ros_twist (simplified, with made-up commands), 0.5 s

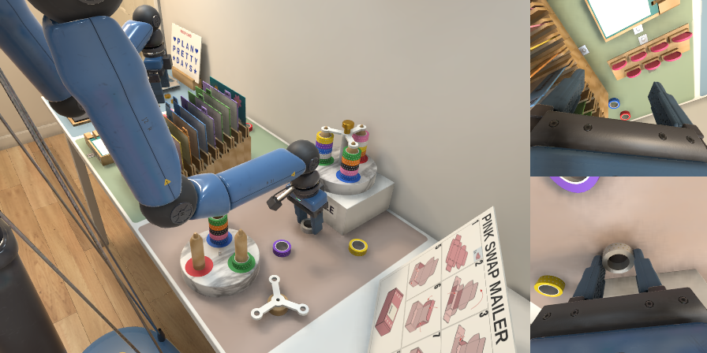R 506 -275 879, 20 -3 -98, 12 99 0, 43. L 512 332 1049, 9 2 -100, 70 71 8, 94. Base. Camera -135 -709 1573, 60 55 -58, 68 -73 1

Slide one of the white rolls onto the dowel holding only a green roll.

right_twist: {linear: {x: -0.085, y: 0.007, z: 0.062}, angular: {x: 0.00, y: 0.00, z: 0.00}}
right_gripper: {position: 0.038}
left_twist: {linear: {x: 0.000, y: 0.000, z: 0.000}, angular: {x: 0.00, y: 0.00, z: 0.00}}
left_gripper: {position: 0.094}
cmd_vel: {linear: {x: 0.000, y: 0.000}, angular: {z: 0.000}}
